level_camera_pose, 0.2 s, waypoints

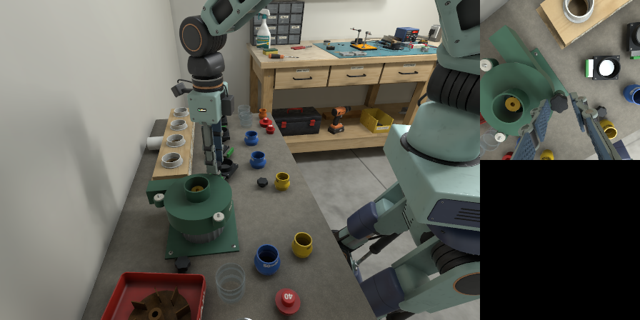R -68 354 511, 0 100 -1, 21 0 98, 40. Base. Camera 505, -1 57 82, 100 2 0
R483588378500600499521500598040 B500500500

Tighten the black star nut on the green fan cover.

R483589378500600500501500600040
